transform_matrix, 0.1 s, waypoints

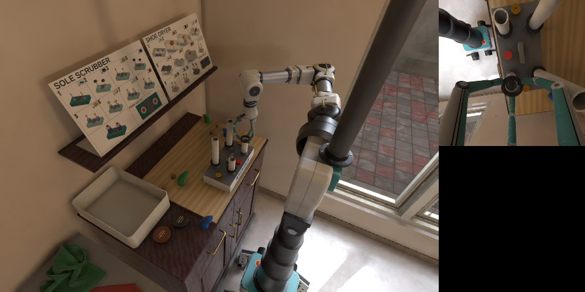R 344 -322 191, 1 1 -100, 76 -64 0, 44, tips 0 -29 198, 25 15 199, -24 14 199. Base. Camera 44 551 1019, 33 -64 -69, -89 -46 0
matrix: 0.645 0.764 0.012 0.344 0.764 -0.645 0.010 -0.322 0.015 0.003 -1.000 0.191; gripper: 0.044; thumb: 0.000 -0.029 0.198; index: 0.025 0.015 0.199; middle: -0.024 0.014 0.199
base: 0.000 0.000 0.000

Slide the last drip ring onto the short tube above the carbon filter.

matrix: 0.638 0.770 0.000 0.343 0.770 -0.638 0.004 -0.322 0.003 -0.003 -1.000 0.183; gripper: 0.029; thumb: 0.000 -0.006 0.192; index: -0.004 -0.002 0.188; middle: 0.006 -0.004 0.187
base: 0.000 0.001 0.000
